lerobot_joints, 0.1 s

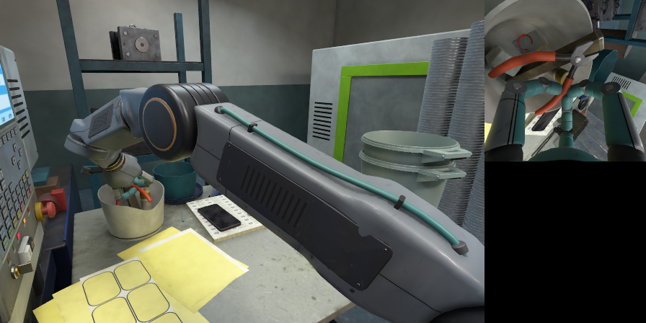R joints -23 62 47 -63 64 88, 821 162 131, 57 -40 -72, 30 -72 63, 6, tips 0 -14 131, 7 7 130, -6 7 131. Torso joints 411. Camera 29 264 431, 83 -48 -29, -50 -87 -1
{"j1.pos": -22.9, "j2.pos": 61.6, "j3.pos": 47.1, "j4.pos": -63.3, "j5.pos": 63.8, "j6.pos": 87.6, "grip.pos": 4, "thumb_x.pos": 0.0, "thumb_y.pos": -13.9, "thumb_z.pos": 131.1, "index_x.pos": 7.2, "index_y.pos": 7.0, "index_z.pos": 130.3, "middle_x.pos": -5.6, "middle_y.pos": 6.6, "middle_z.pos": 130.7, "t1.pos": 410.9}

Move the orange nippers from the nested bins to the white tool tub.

{"j1.pos": -22.8, "j2.pos": 61.7, "j3.pos": 48.1, "j4.pos": -63.4, "j5.pos": 62.7, "j6.pos": 88.9, "grip.pos": 0, "thumb_x.pos": 0.0, "thumb_y.pos": 3.4, "thumb_z.pos": 119.8, "index_x.pos": 3.8, "index_y.pos": -9.4, "index_z.pos": 121.2, "middle_x.pos": 2.8, "middle_y.pos": -11.7, "middle_z.pos": 115.7, "t1.pos": 411.0}
